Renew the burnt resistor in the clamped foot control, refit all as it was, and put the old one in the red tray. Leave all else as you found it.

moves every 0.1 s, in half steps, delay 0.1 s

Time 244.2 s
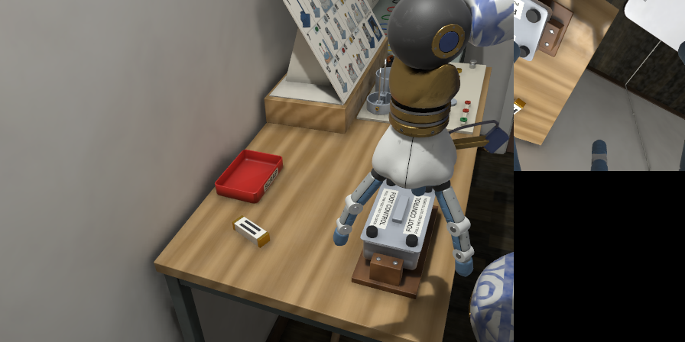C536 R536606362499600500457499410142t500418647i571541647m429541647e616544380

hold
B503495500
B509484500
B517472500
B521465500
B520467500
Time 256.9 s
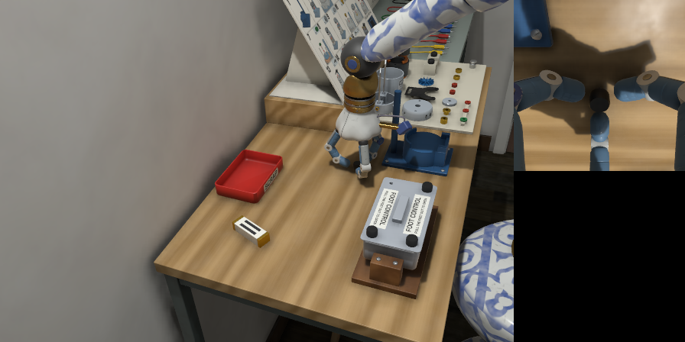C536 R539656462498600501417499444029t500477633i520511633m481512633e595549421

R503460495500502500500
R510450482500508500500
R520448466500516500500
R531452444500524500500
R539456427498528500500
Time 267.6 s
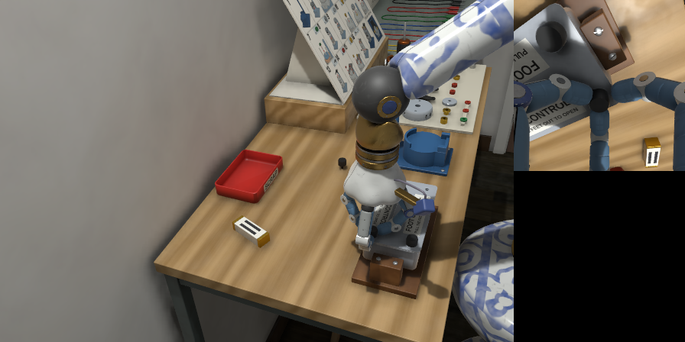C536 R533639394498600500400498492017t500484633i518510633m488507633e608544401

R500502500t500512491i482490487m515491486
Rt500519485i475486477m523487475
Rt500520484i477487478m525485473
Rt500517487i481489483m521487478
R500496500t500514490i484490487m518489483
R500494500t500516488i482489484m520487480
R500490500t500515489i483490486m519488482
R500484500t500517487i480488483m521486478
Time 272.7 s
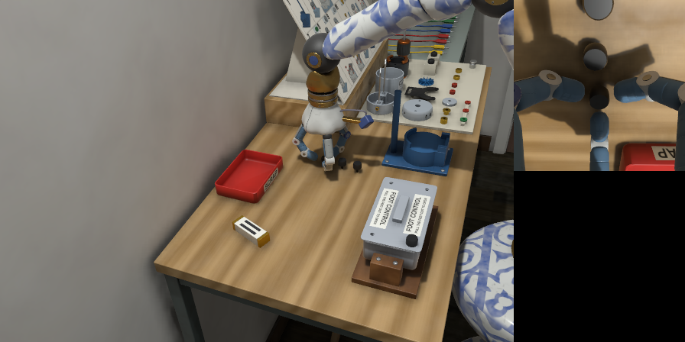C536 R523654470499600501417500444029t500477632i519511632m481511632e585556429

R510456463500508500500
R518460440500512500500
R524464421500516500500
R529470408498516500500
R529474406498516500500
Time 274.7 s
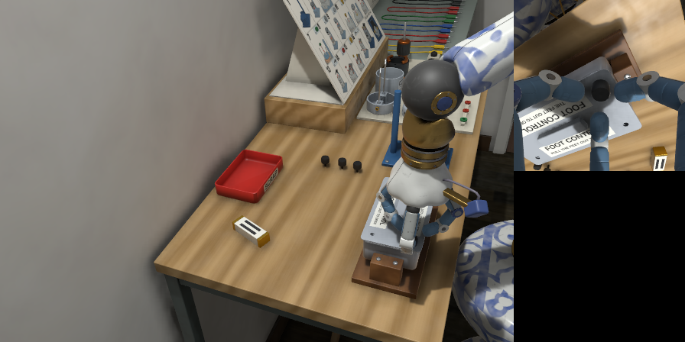C536 R547637387498600500400498492029t500477632i519512632m480511632e622544395

R500508500
R500502502
hold
hold
Rt500506500i496497500m504497500
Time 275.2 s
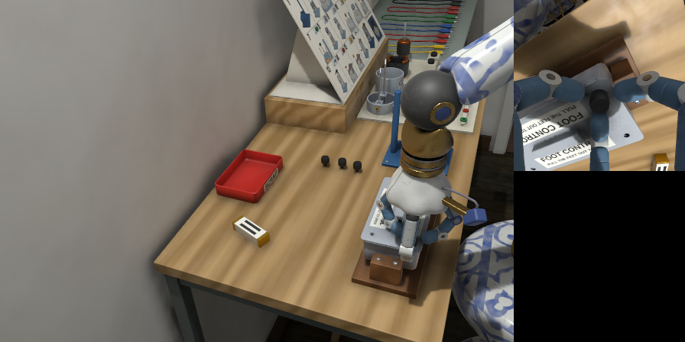C536 R547639387498600500400498492029t500477632i519512632m480511632e621544395

hold
Ri496497500m504497500
Rt500503500i496498500m504498500
Rt500503500i496498500m504498500
Rt500503500i496498500m504498500
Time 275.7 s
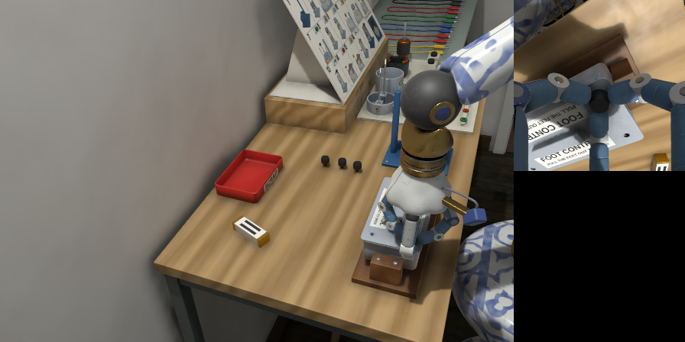C536 R547639387498600500400498492016t500484632i514508633m486508633e621544395

Rt500504500i498499500m504498500
Rt500503498i495497496m505497496
Rt500511492i484491487m516491487
Rt500517486i476486476m524486476
R500496500t500514489i480489482m520489482
R500494500500500498500
R500490500i479488481m521488481
R500486500t500516486i477487477m523487477
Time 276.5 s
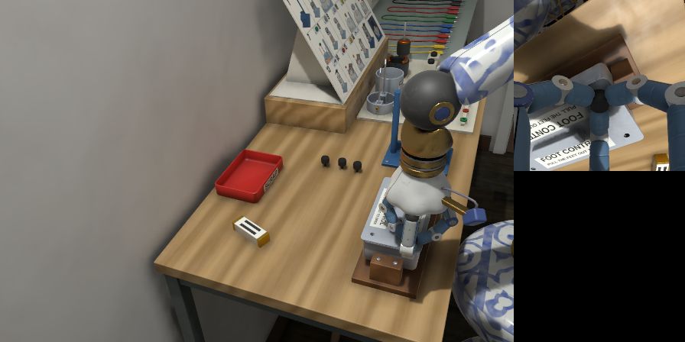C536 R547639387499600500400499492012t500486632i512507632m488507633e621544396

R500480500t500518484i475486474m525486474
R498484500
R500482500t500518485
R502476500
R500478500
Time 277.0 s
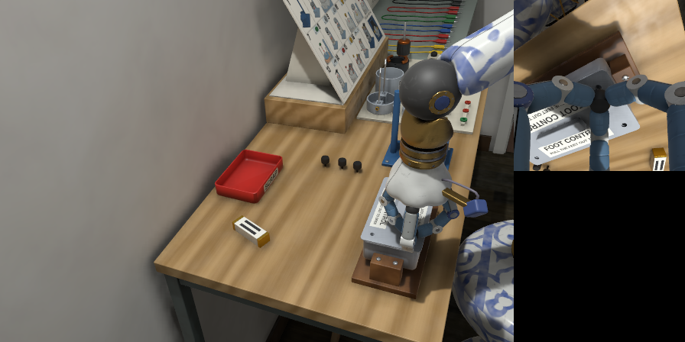C536 R547634387499600500400499492012t500486632i512507632m488507632e624544395

hold
hold
hold
R499470504500498500500
R498438508500494500500
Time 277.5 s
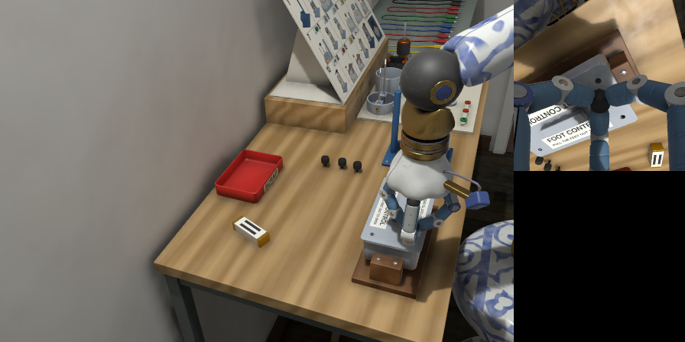C536 R547632387499600500400499492012t500486632i512507632m488507632e625544395

R495416515500492500500t500519484i474485473m526485472
R490406526500490500500
R484406544500488500500
R479414559500488500500
R472430571500488498500
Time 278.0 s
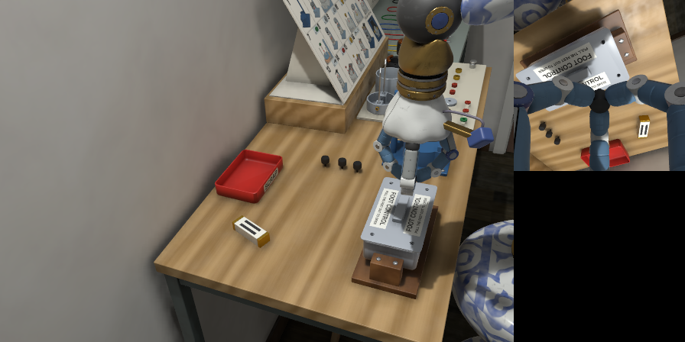C536 R544608395498600500402498483012t500486632i512507632m488507632e626544395

R466446585500490498500
R464464594500490500500
R463478600502488500500
R463494602502488500500
R463510600502490500500
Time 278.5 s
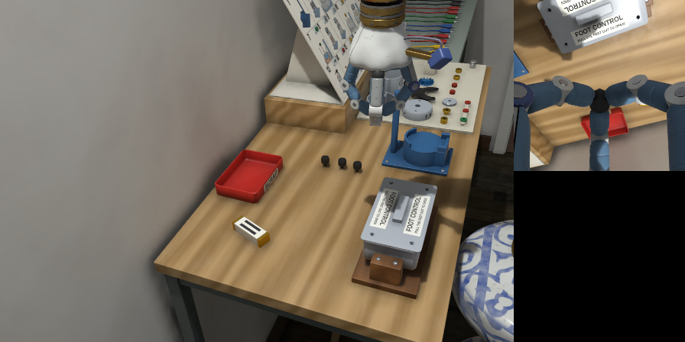C536 R535596419499600499404499472012t500486632i512507632m488507632e613544402

R463522598502490500500
R464532596502488500500
R464544594502488500500
R468552589502490500500
R471562584502490502500
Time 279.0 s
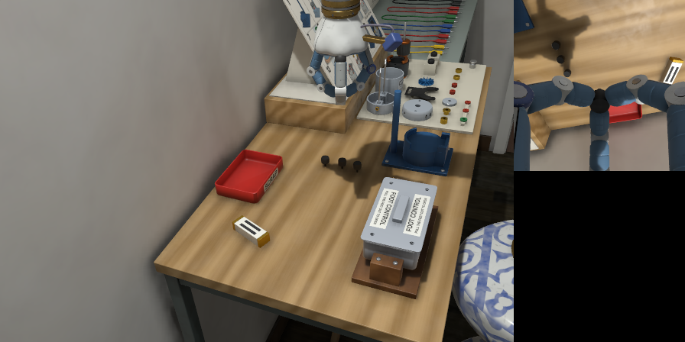C536 R526605446500600500407500462012t500486632i512507632m488507632e598547413

R472570578502488502500
R474578570502488500500
R476584562502490500500
R480592553502490502500
R484598544502488502500
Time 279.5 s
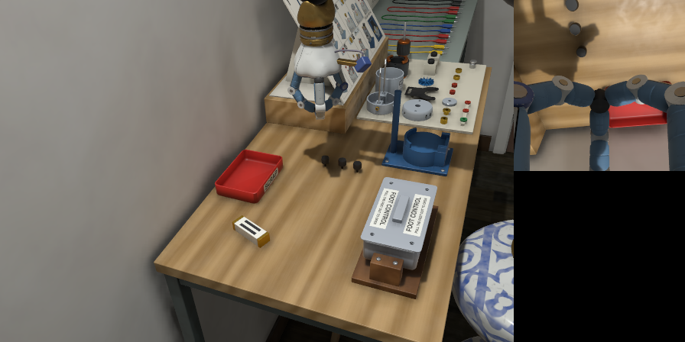C536 R519626466500600500412500453012t500487632i512507632m488507632e586553424

R487600530502488500500
R491598521502490500500
R495582511500492502500
R499562504500494502500
R500542500
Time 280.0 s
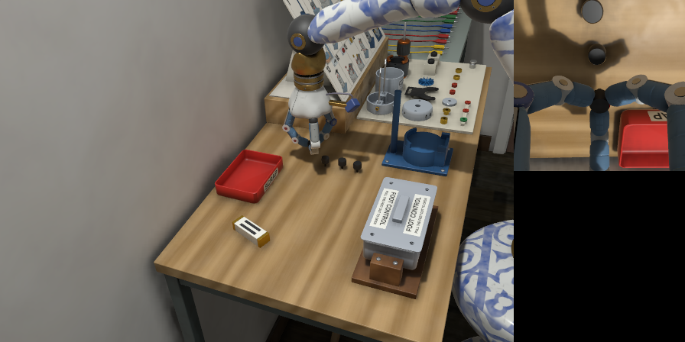C536 R516650473499600500417499445012t500486632i512507632m488507632e580559431

R500528500
R500514500502500500500
hold
hold
hold
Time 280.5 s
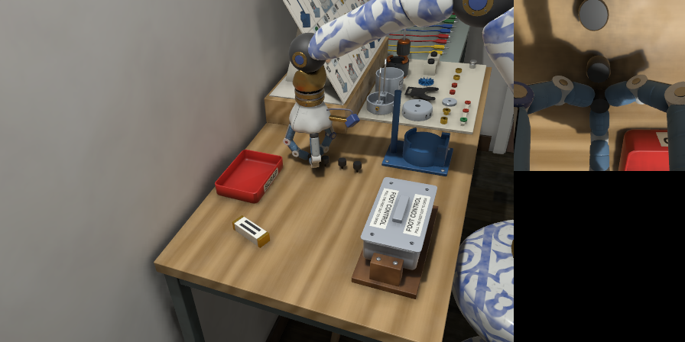C536 R516656473499600501417500444012t500486632i512507632m488507632e579560431

Rt500515488i479488481m521488480
Rt500505497i492495495m508495495
Rt500499500i500500501m500500501
Rt500498500i501501500m499501500
Rt500498500i502501500m498501500
Rt500498499i502501499m498501499
Rt500495499i505503499m495503499
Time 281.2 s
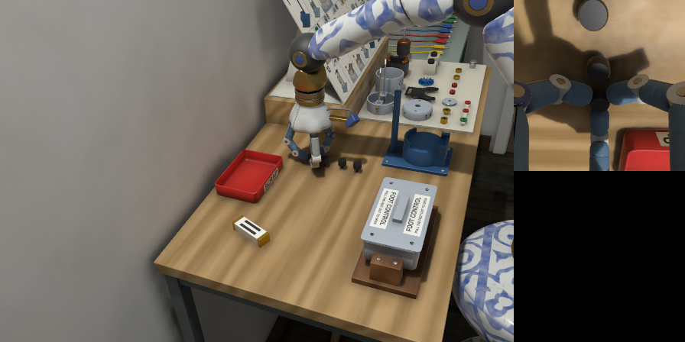C536 R516656473499600501417500444016t500484632i514508633m486508633e579560431

Rt500490500i509505500m491505500
Rt500490501i509505500m491505500
Rt500493501
hold
hold
